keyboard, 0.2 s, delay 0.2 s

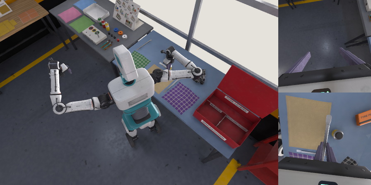R 188 1369 1026, 0 100 0, 73 0 68, 14. L -731 1109 792, -27 93 26, 70 0 71, 128. Base. Camera 1489, -7 87 48, 100 8 0

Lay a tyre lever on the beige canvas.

R> a13 w9 q2 x13 L> w1 B 0 0 -1.8
